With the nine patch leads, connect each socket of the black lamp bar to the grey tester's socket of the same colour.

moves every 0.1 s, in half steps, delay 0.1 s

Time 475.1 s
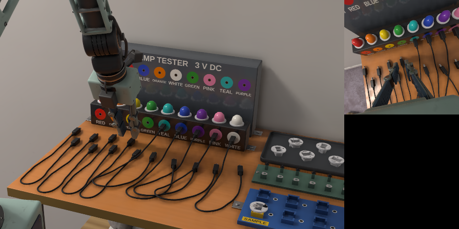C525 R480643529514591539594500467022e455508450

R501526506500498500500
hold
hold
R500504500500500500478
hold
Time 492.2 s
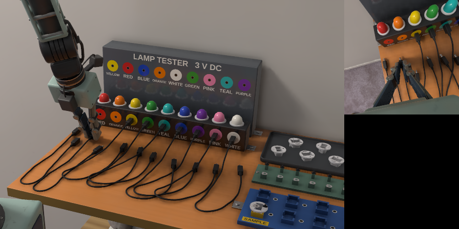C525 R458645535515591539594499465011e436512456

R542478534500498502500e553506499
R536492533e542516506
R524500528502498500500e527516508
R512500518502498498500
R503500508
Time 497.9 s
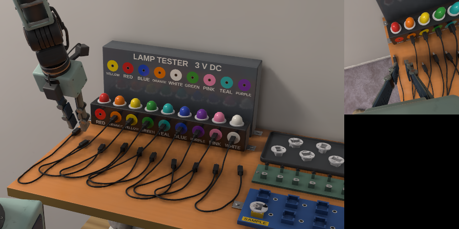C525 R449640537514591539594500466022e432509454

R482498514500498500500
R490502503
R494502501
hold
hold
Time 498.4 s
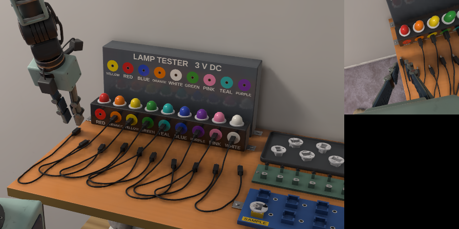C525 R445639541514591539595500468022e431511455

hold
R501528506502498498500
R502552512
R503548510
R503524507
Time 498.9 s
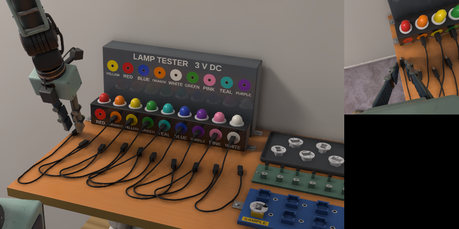C525 R446646543514591539595499468022e430515458

R502508502
R500504502
R500504502500500500478
hold
hold
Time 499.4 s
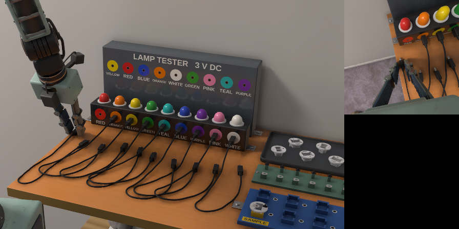C525 R446648543514591540595499468017e430517459

hold
hold
hold
hold
R502490500
R508478501
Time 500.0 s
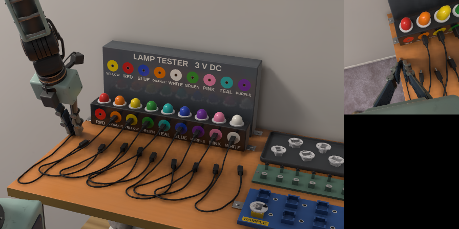C525 R446648544514591540595499468011e430517459

R523466505
R539466510500502500500
R544478514
R542492518
R530500518e531512506
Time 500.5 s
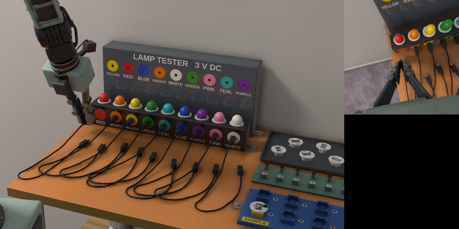C525 R454641546515591539595499467011e436514457

R516500514e520510505
R507500507e506506503
R499500504e500502502
R500500502e498500502
hold
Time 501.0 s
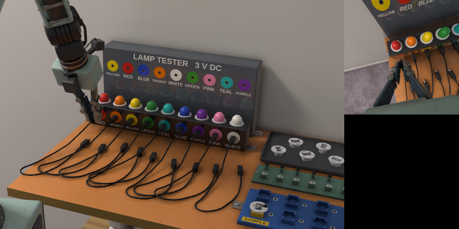C525 R457641549514591539595499467011e441516458

hold
hold
R501500504
R505500509
R508500515
R509500521
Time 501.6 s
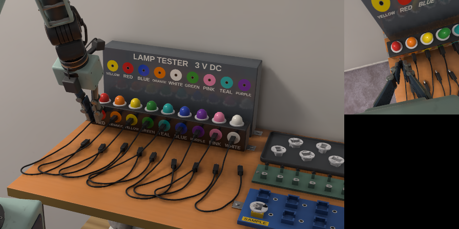C525 R458641549515591539595499467011e441517459

R510498526
R513500534
R513500536
R507502523
R503500508
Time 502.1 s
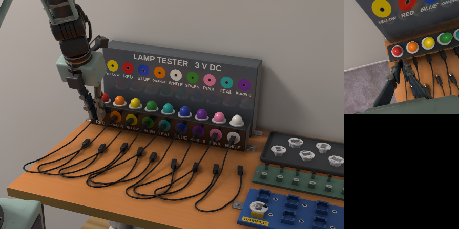C525 R459641552514592537595499467011e443520460

R500500500
R500500498
R500500498
hold
hold
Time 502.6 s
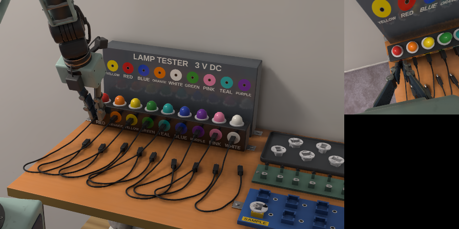C525 R459641552514591539595499467011e442518460

hold
R500500498500500500511
hold
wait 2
R500498500
R501484492
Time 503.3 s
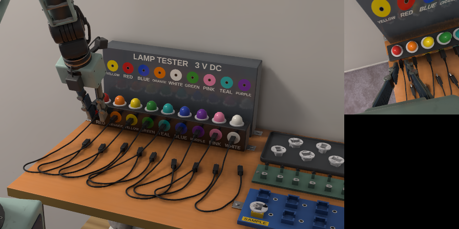C525 R459641552514591539594499467022e442518460

R509468481500498500500
R529462466500496500500
R551468457500494500500
R568482451500494500500
R580492451500494500500
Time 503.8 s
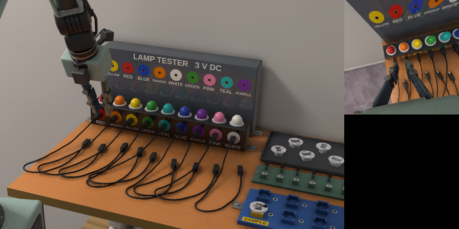C525 R465634545514591540595499470022e447510453

R588496450498494500500
R588498452498494500500
R586500452500494500500
R588500450500494500500
R590500448500494500500
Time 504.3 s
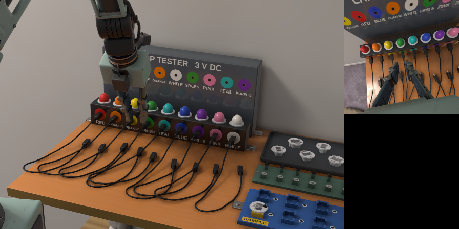C525 R487633531511591541597499475022e465506443

R588500450500494500500
R586500452500494500500
R586500452498494500500
R586500450498494500500e574518436
R588498450500494500500e572522432
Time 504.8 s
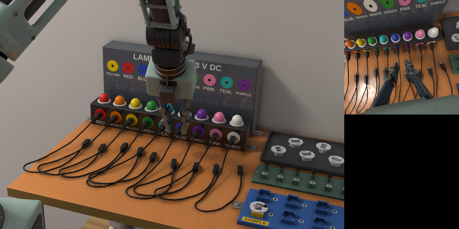C525 R510633517509591541598499481022e485507429

R588500450500494500500e564524436
R588500452500494500500e557526439
R583504453500494500500
R579506455500494500500
R566514465500496500500
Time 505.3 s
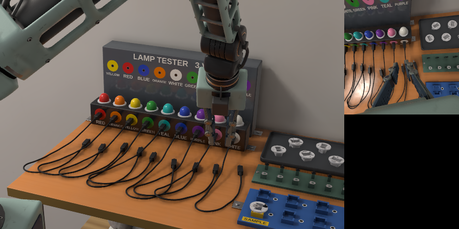C525 R534632503506591541599499487022e502514412

R550522477500498500500
R526524490500498500500
R513518496500498500500
R504510501
hold
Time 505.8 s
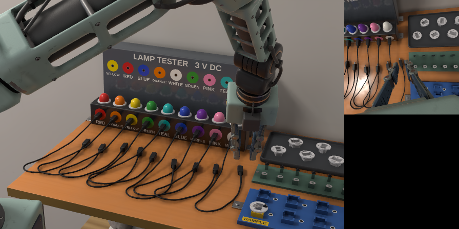C525 R545637498504591542600499491022e509522406

R500502500
hold
R500500500
hold
R498506502
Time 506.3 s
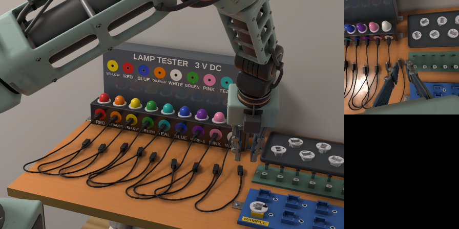C525 R545638498505591542600499491022e510522406

R493532503500496500500
R491556507500494502500
R495550507
R497530506500498500500
R500510502
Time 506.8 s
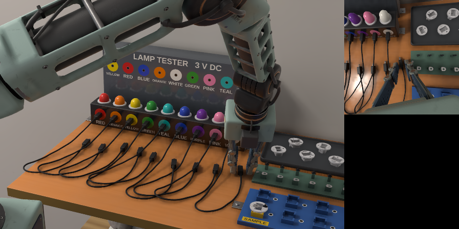C525 R544647499503591542600500493022e512528408

hold
hold
R500502500500500500478
hold
hold
hold
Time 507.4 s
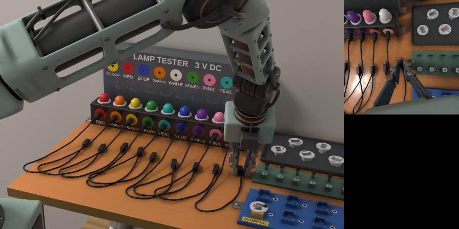C525 R544648499502591542600500494012e512529409

hold
hold
R500498500
R499488496500502500500
R497472492
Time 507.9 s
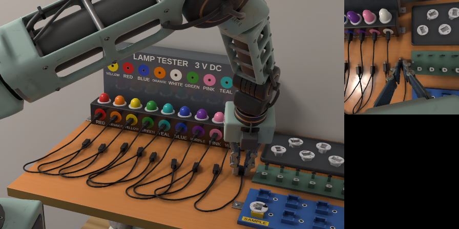C525 R544648499503591542600500494011e512529409

R494452487500504500500
R490434484500504500500
R483418490500506500500
R476410499500506502500
R468408512498506502500
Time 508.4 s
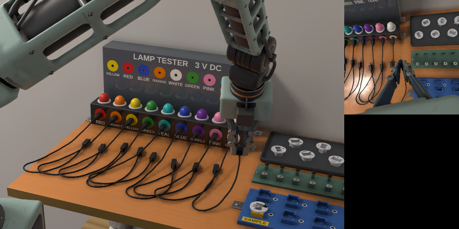C525 R541631496505591542599500489011e507517404

R462412523498506500500
R456422538500506500500
R450432551500508500500
R447448563500508502500e463478535
R445462573500506500500
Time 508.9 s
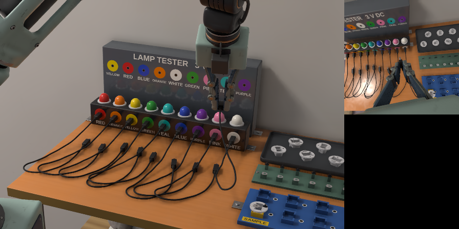C525 R529609506508591541598500482011e493502407

R446476579502506500500
R444488581502508500500
R442494581502508500500
R442494581500506500500
R444494581500506500500
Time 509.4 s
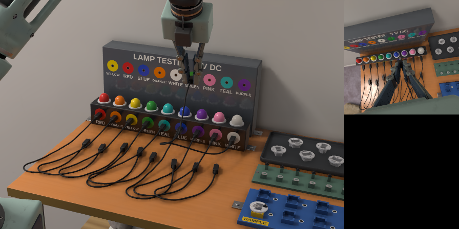C525 R514605528510591540597500476011e484502423

R446500581500508498500
R453518574502508498500
R463536563502506500500
R483546546502504500500
R500546530502504500500
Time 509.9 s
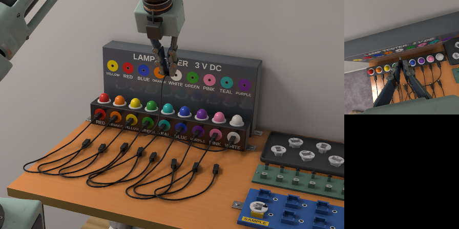C525 R502609548513591539595500470011e476510440

R507530519
R506512515
R503504508
R501500504500502500500
hold
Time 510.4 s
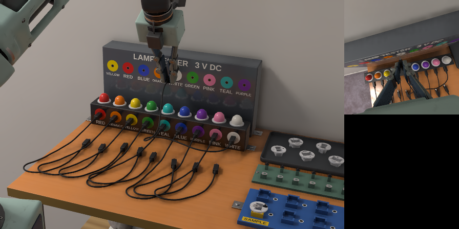C525 R503615552513591539595500468011e476516446

R500500500
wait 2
R507498505500500498500
R514498512
R514500518
R511500522
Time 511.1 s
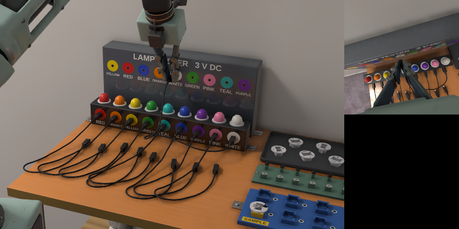C525 R505615553514591539595499468011e476518447

R510498528
R510500532
R508500525
R507500521
R505500511e507496493
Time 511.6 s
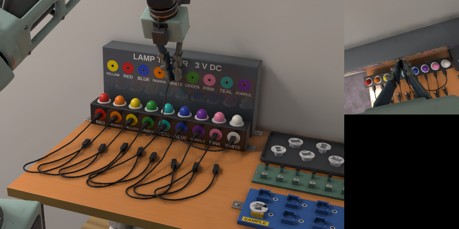C525 R506615556513592537594499467011e476523450

R502500502
R500500500
hold
hold
R502500502500500500511
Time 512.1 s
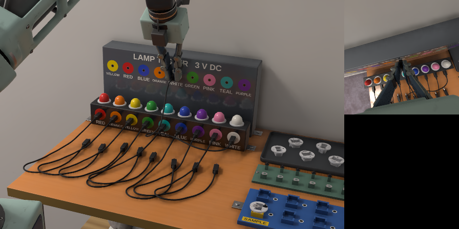C525 R506615556514591539595499467011e477521448

hold
hold
hold
R499496496
R500482486500498500500
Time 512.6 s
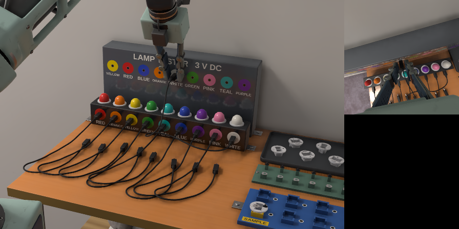C525 R506615556514591539595499467022e477521448

R502468472
R509466449500498500500
R519472426500496500500
R531486409
R538498400500496500500
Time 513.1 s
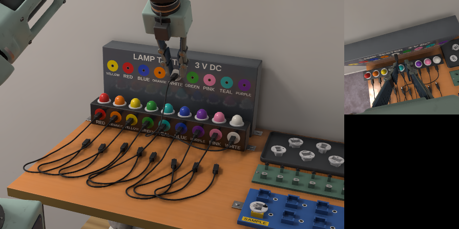C525 R508608545514591540595499469022e478511439

R541506399
R541506397498496502500
R541506399498496502500
R541506399e527478425
R540508401498496500500e525482425
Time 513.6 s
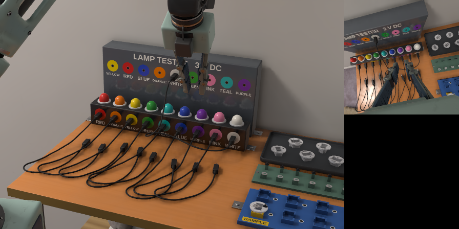C525 R519609515512591540596499473022e485498415

R542516403
R538542421498496502500
R534566444
R525586479500496500500
R513594508
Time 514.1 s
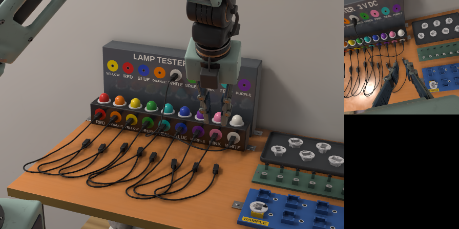C525 R528617494511591540597499476022e491499404

R507584519498498500500
R505564519498498500500
R505542511
R503526507
R501510504
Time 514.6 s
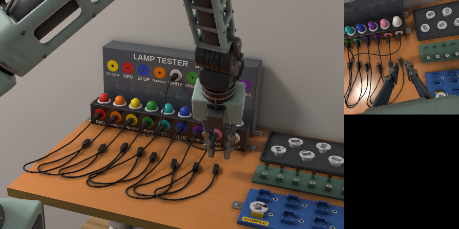C525 R531637497510591540598499478022e499511413

hold
R500500500
hold
hold
R495530507502494500500
R490558513502490502500
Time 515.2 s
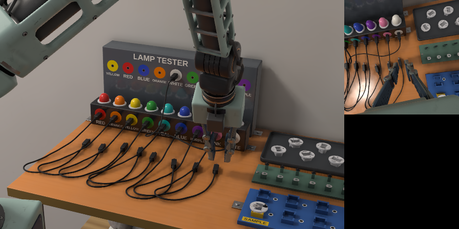C525 R531640498509591541598499480022e501514414

R494552513
R497528508
R500510502
hold
hold
